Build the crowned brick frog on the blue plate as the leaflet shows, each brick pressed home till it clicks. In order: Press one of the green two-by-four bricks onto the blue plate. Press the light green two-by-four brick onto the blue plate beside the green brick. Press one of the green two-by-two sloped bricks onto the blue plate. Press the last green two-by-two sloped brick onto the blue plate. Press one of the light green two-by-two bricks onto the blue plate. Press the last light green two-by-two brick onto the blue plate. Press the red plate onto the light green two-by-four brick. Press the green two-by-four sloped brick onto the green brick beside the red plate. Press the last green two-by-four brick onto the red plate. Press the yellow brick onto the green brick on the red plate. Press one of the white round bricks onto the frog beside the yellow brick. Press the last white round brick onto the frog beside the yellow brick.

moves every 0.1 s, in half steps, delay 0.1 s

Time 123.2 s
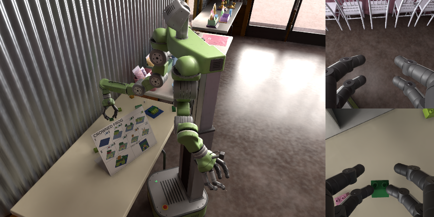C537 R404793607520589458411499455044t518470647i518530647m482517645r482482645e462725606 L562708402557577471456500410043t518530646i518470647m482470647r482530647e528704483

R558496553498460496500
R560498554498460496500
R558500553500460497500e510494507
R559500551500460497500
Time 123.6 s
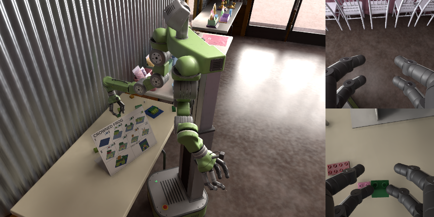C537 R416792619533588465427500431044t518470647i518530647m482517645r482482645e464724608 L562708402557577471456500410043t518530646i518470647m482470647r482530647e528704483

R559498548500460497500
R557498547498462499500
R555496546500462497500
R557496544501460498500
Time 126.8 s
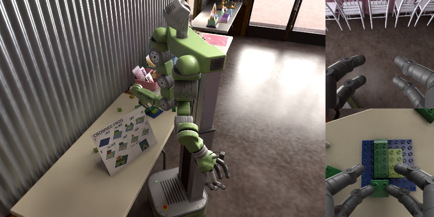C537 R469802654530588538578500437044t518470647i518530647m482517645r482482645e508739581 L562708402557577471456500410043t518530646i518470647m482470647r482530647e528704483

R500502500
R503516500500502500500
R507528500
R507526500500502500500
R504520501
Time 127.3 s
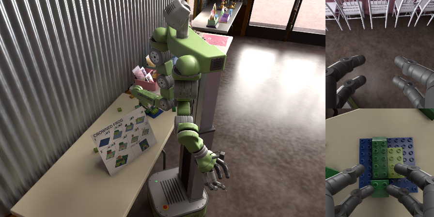C537 R470805654531587537577500437044t518470647i518530647m482517645r482482645e508739581 L562708402557577471456500410043t518530646i518470647m482470647r482530647e528704483

R503516502
R502512501
R500506500
hold
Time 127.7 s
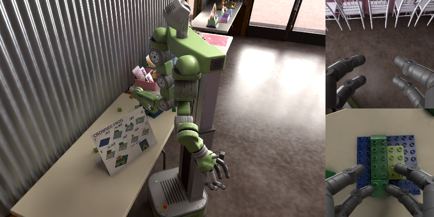C537 R470809654531587537577500436044t518470647i518530647m482517645r482482645e508739581 L562708402557577471456500410043t518530646i518470647m482470647r482530647e528704483

hold
hold
hold
R499502502
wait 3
R500508500
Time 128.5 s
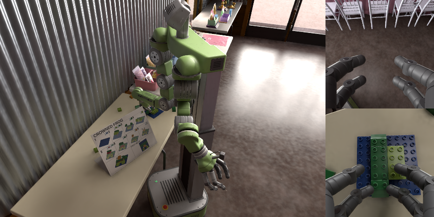C537 R470809654531588537577500436044t518470647i518530647m482518645r482482645e508739582 L562708402557577471456500410043t518530646i518470647m482470647r482530647e528704483

R500512500
R500516500
R500524500
R500528500
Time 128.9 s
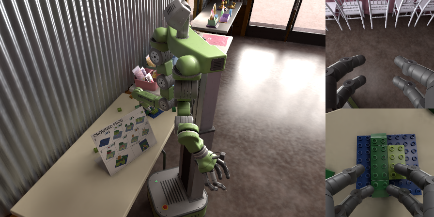C537 R470810654531587538577500436044t518470647i518530647m482518644r482483644e508739582 L563708401557577471455500410043t518530646i518470647m482470647r482530647e528704483

R500532500
R501532498
hold
R501522498
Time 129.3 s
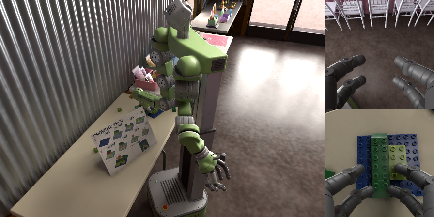C537 R470810654530588538577501436044t518470647i518530647m482519643r482483643e507739582 L563709401557577471455500410043t518530646i518470647m482470647r482530647e528704483

R501512498
R501506498
R501500498
R501500498
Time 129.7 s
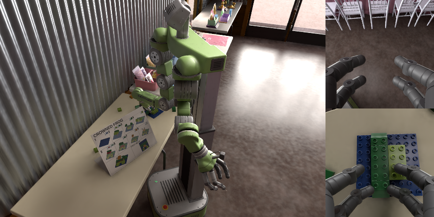C537 R470810654531588537577500436044t518470647i518530647m482518644r482483644e507739582 L562708402557577471456500410043t518530646i518470647m482470647r482530647e528704483

hold
Rr500515494
hold
Rm500506500r500494500
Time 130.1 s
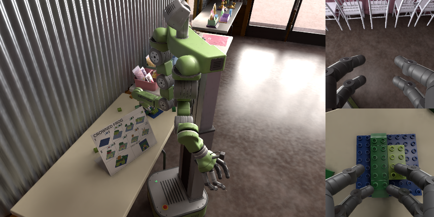C537 R470810654531588537577500436044t518470647i518530647m482518644r482482644e508739582 L562708402557577471456500410043t518530646i518470647m482470647r482530647e528704483

Rm500509499r500491499
Rm500508499r500492499
Rm500511500r500489500
Rm500507502r500494502
Rm500503503
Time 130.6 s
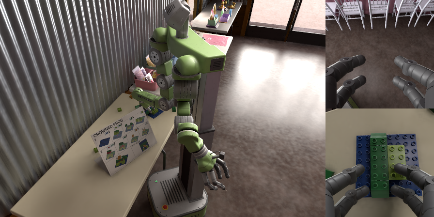C537 R470810654531588537577500436044t518470647i518530647m482526644r482474643e508739582 L562708402557577471456500410043t518530646i518470647m482470647r482530647e528704483

Rr500500502
hold
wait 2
R500478497500502500500
R499454492499506502500
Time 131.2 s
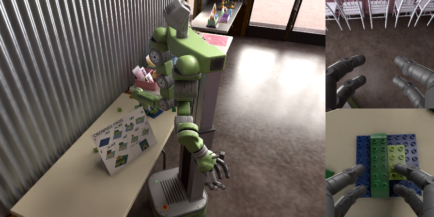C537 R470809654531587537577500436044t518470647i518530647m482529646r482471646e508739581 L562708402557577471456500410043t518530646i518470647m482470647r482530647e528704483

R497436480495516504500
R494430471494526505500
R487424468494532505500
R478424469496534502500
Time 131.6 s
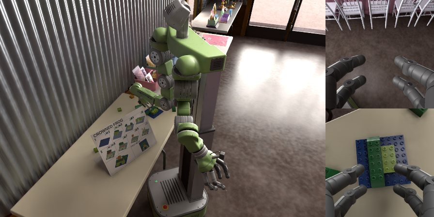C537 R469797650532589532570501428044t518470647i518530647m482529646r482471646e509738581 L562708402557577471455500410043t518530646i518470647m482470647r482530647e528704483

R457436468498534499500
R436454462501532496500
R422478450502534494500
R419498438500536497500
